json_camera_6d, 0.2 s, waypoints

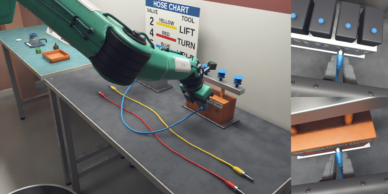R 217 35 1030, 41 61 68, 61 36 -70, 14. L -8 -99 1282, 39 61 68, 61 38 -69, 13. Base. Camera 581, 0 -88 -47
{"right": {"position": [0.217, 0.035, 1.030], "rotation": [0.675, -0.702, 0.227, 0.614, 0.363, -0.701], "gripper": 0.014}, "left": {"position": [-0.008, -0.099, 1.282], "rotation": [0.683, -0.694, 0.228, 0.615, 0.377, -0.692], "gripper": 0.013}, "base": [0.000, 0.000, 0.000]}

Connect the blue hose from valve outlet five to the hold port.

{"right": {"position": [0.224, 0.032, 1.036], "rotation": [0.671, -0.709, 0.218, 0.614, 0.366, -0.699], "gripper": 0.000}, "left": {"position": [0.001, -0.101, 1.288], "rotation": [0.680, -0.701, 0.217, 0.610, 0.376, -0.697], "gripper": 0.000}, "base": [0.000, 0.000, 0.000]}
